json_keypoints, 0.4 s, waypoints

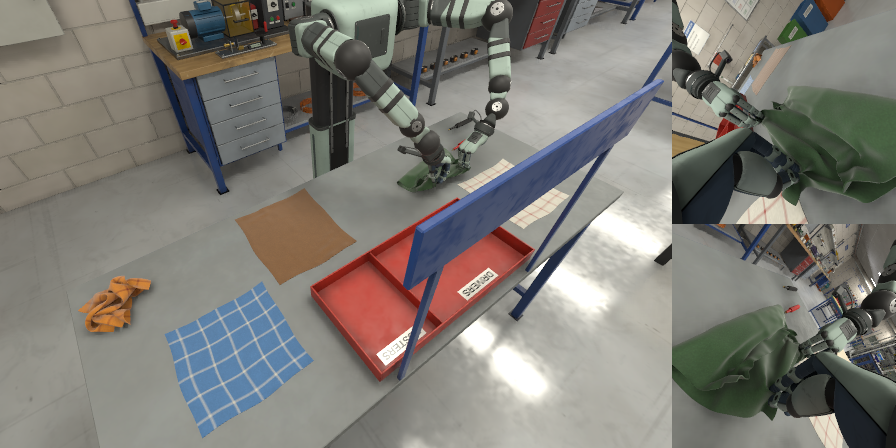R 519 -24 64, 9 0 -100, -16 99 -1, 0, tips 11 34 105, 19 44 106, 2 45 106, -11 38 102. L 508 131 51, 5 -1 -100, -4 100 -1, 0, tips 12 -34 104, 18 -40 105, 5 -42 105, -11 -39 102. Base. Camera 1059 -794 770, -57 39 -72, 58 82 -1
{"right": {"points": [508.4, -24.4, 184.0, 520.4, -33.9, 64.6, 517.2, -14.2, 64.3], "thumb": [11.3, 34.4, 104.9], "index": [18.6, 44.4, 106.1], "middle": [1.9, 44.6, 106.1], "ring": [-10.7, 38.1, 102.0]}, "left": {"points": [501.9, 131.9, 170.7, 507.6, 140.6, 50.7, 508.3, 120.6, 51.0], "thumb": [11.6, -34.1, 103.8], "index": [17.8, -40.0, 104.8], "middle": [4.9, -41.7, 105.3], "ring": [-10.9, -38.5, 102.1]}, "base": [0.0, 0.0, 0.000]}

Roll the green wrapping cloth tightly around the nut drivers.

{"right": {"points": [506.4, -27.3, 189.1, 518.7, -36.5, 69.6, 515.6, -16.8, 69.4], "thumb": [16.6, 65.1, 88.9], "index": [15.9, 25.9, 97.4], "middle": [3.7, 35.0, 101.4], "ring": [-10.7, 38.7, 102.0]}, "left": {"points": [489.1, 134.3, 184.9, 497.8, 144.5, 65.3, 499.7, 124.6, 65.4], "thumb": [16.4, -60.4, 89.8], "index": [15.5, -22.4, 95.5], "middle": [4.2, -32.0, 100.3], "ring": [-10.9, -38.9, 102.0]}}
